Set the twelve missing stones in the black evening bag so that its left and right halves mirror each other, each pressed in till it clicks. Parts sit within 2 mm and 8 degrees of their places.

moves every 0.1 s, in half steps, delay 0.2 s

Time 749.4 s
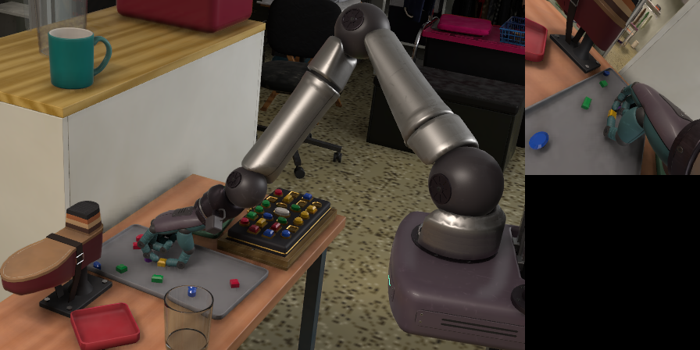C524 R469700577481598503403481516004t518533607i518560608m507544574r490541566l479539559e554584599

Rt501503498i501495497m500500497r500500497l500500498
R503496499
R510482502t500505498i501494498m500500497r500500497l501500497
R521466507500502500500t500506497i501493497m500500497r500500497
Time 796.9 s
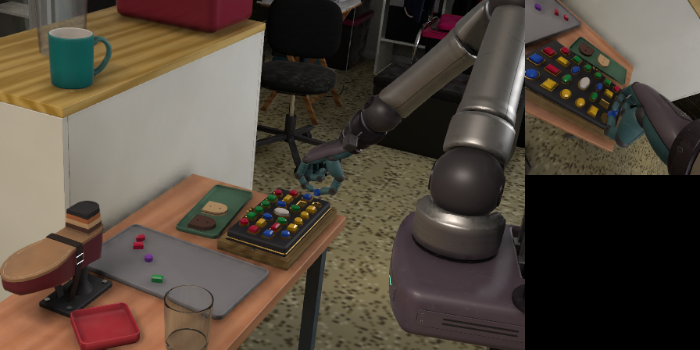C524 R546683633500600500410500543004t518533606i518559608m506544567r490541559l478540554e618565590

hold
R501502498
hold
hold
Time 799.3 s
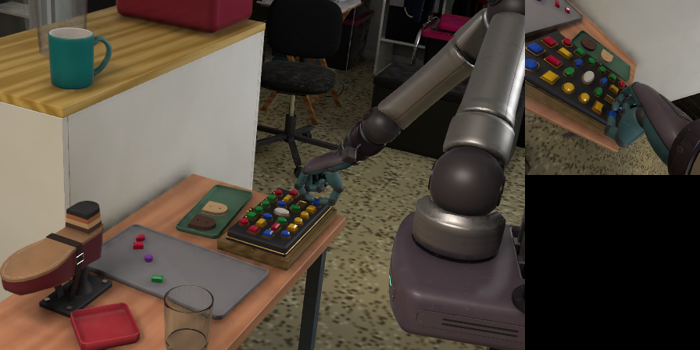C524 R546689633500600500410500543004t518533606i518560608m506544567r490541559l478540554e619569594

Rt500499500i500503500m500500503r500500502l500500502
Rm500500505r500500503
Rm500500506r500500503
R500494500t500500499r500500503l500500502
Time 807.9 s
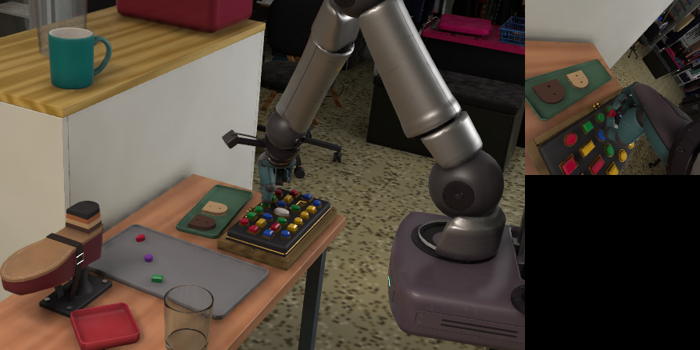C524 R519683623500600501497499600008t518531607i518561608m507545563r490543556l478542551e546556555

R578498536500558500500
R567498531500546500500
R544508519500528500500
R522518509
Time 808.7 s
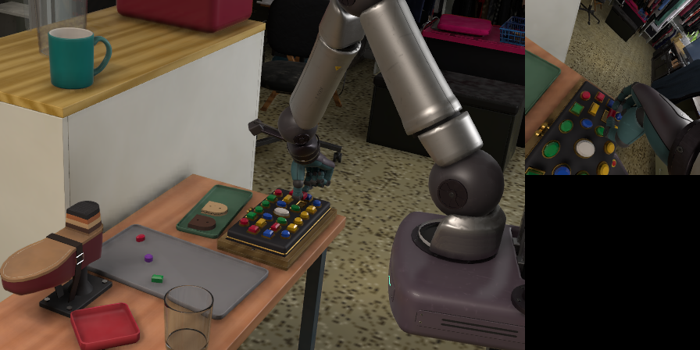C524 R538685632500600500543500590008t518531607i518561608m507545563r490543556l478542551e549558565

hold
R500506500
R500512500
R500514500
R500512500
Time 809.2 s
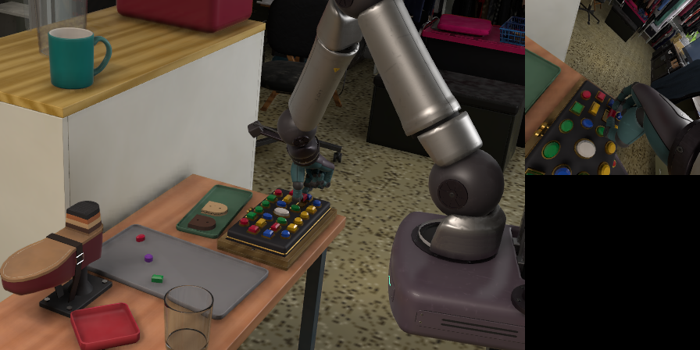C524 R538686632500600500543499590008t518531607i518561608m507545563r490543556l478542551e547559565

hold
hold
R503500499
hold
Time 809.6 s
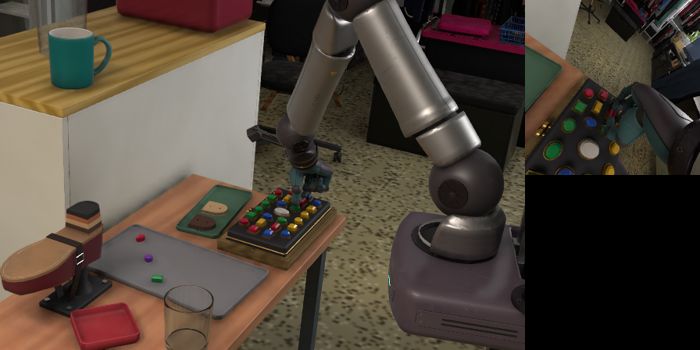C524 R538689633500600500543499590008t518530607i518561608m507545563r490543556l478542551e546561566

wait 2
Rt499505497i501494497
Rt500502499i501498499
Rt500499500i500501500
Rt500496500i500503500
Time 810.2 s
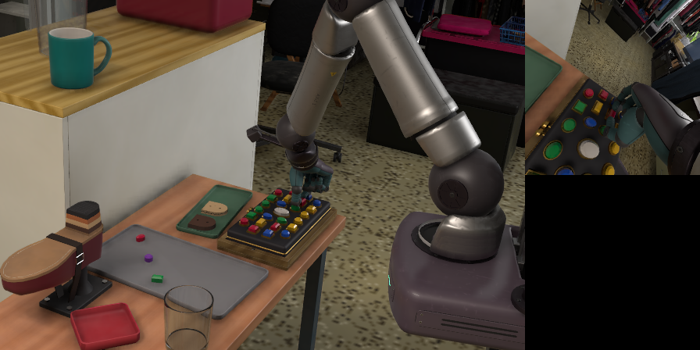C524 R538689633500600501543499591008t518530607i518561608m507545563r490543556l478542551e546561565

Rt500494501i499505500
Rt500495501
Ri499503500
Rt499497500
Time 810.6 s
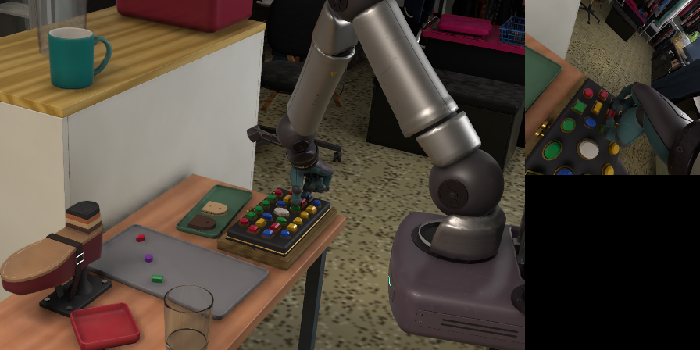C524 R538689633500600500543499590011t518528607i518563608m507545563r490543556l478542551e546561566

R501500498i499502500
R501490498503500499500
R502482501508500497500t500498501i500502501
R508482517517500492500t500500501m500500501r500500501l500500501e469508471
R515490530522500490500t500502500i500499500m500499505r500498504e451524472
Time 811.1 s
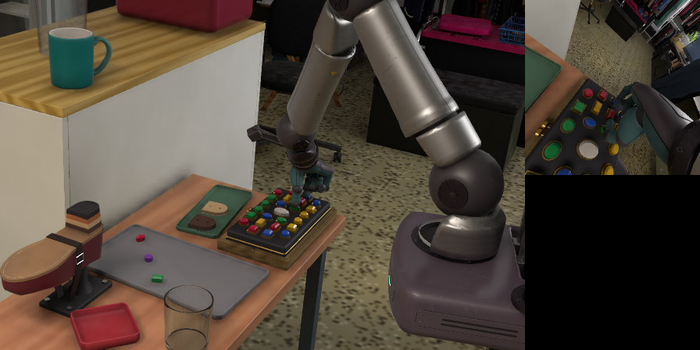C524 R538688632500600501543499590016t517525607i517567608m507545563r490543556l478542551e546560565

R516502529519500491500m500498507r500499503l501498505e453530482
R509512515t500502499m500498508r500498506l500499503e468526493
R503522499m500500506l500499502e473524497
R498530490r500500504l500500502
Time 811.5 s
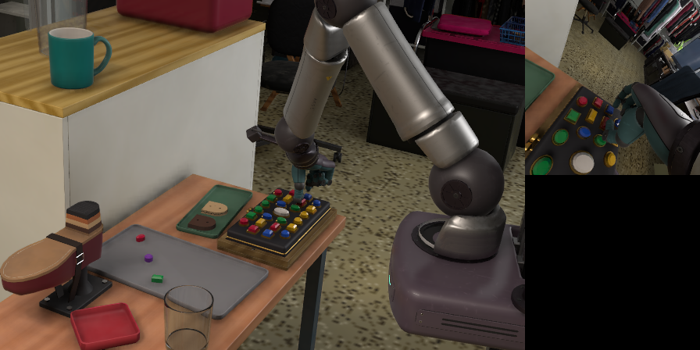C524 R540686637506599511542488590015t517526607i517567608m507544567r490541559l478541553e540563561

R498528490r500500502
Rr500500502
Rl500500502
Rt501496504
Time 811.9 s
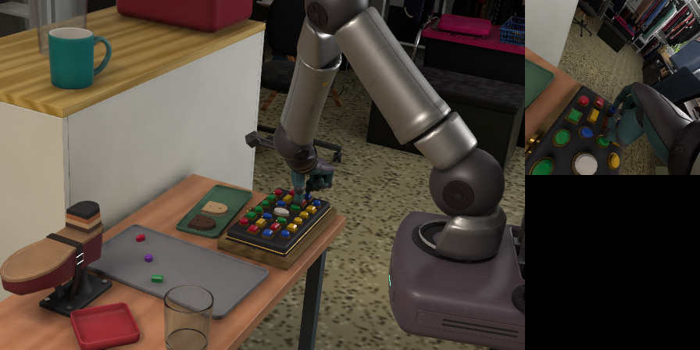C524 R540688636505599512542487590010t517530603i517567608m507544573r490541564l478540557e538565561

Rt501495505
R503520499t500488506i499506500l501499501
R504510502t499484506i499511500m500500501r500500501
R505498504t498482505
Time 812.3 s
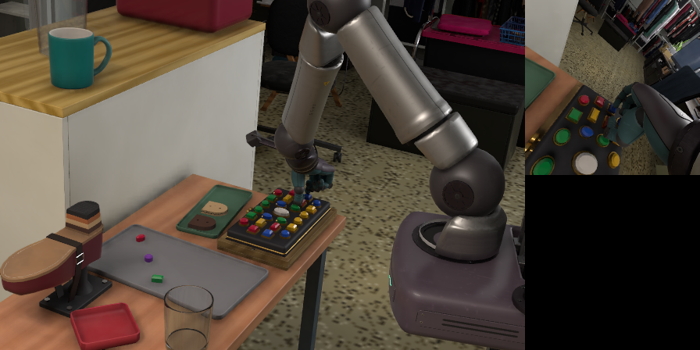C524 R539688636505599512543488590010t517530603i517567608m507544573r490540565l478540558e538565561

R504488500t497480504
R502478490500500500500t497481502i500501499
R498456473497500501500t499486500
R497430457495500502500t501499499
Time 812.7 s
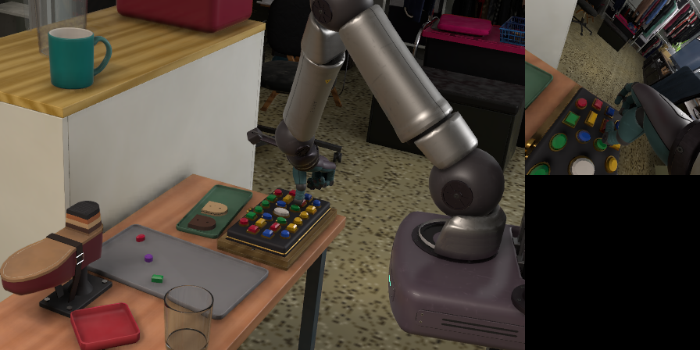C524 R540687637505599512543487589027t516519608i516577608m507544574r490540566l479539559e539564562

R497416442492500503500t502508498
R496416433491500505500t502509498
R495422426489500504500
R495428426489500504500
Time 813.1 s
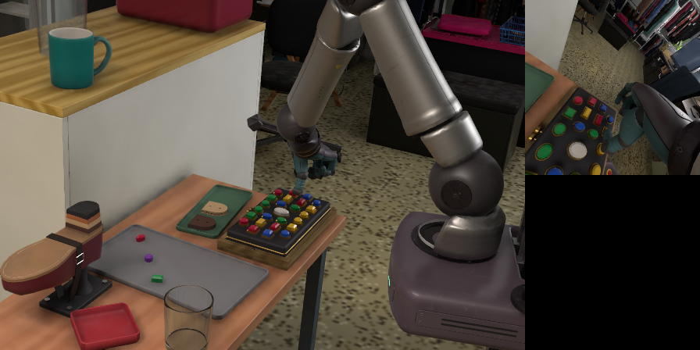C524 R539677631504599509543490590035t515511608i516577607m507544574r490540566l479539559e549554557

R495440430489498504500t500501500
R497454440491500505500
R497472455492500503500
R497486471
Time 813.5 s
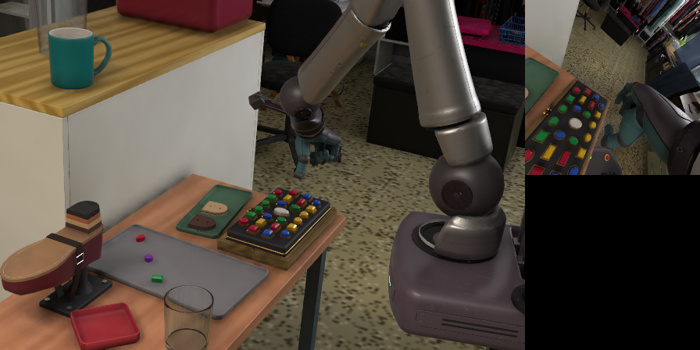C524 R538664618501600503543496590029t516516607i516577607m507544574r490540566l479539559e565545548

R500496485
hold
hold
hold
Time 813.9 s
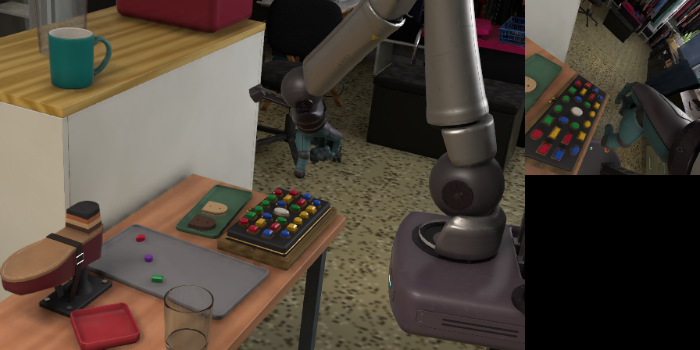C524 R537660611500600500543500590029t516517607i516577607m507544574r490540566l479539559e571542545

hold
hold
hold
R502500501
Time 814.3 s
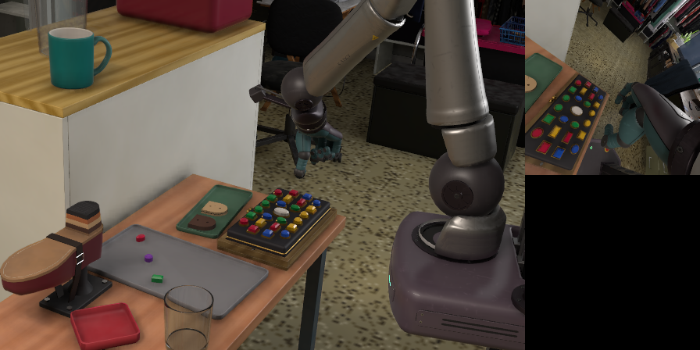C524 R538660611500600500543500590029t516517607i516577607m507544574r490540566l479539559e571542545

hold
hold
hold
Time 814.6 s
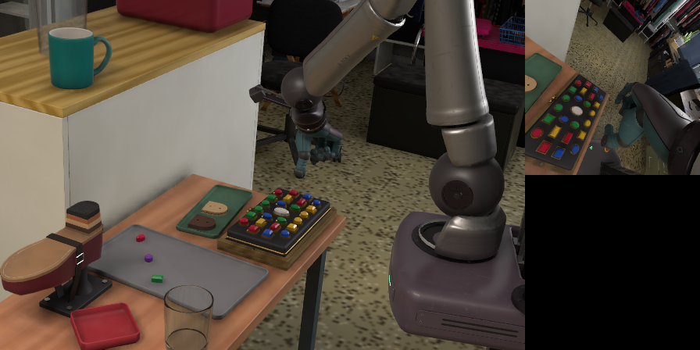C524 R538660611500600500543500590029t516517607i516577607m507544574r490540566l479539559e571542545

R500500500
done
